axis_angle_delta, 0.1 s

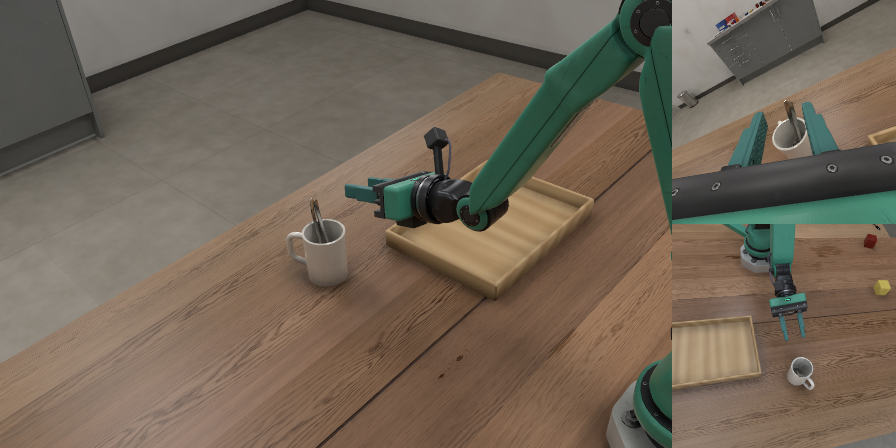R 358 376 196, 67 70 -24, 66 -71 -24, 40. Camera -502 373 749, 81 5 -58, 0 -100 -8

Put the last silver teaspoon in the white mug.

done
